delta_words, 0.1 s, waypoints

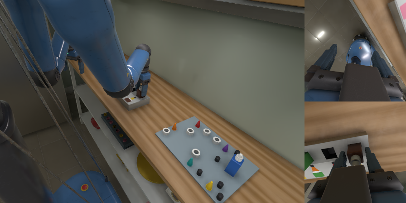R -18 482 775, 1 100 1, 61 0 -79, 52. L -418 439 882, 0 100 4, 98 1 -19, 94. Base. Camera 555, 6 57 82, 100 -10 0

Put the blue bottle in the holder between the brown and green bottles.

R right 1 up 29 near 1 tipaway 0 L right 0 B500500500
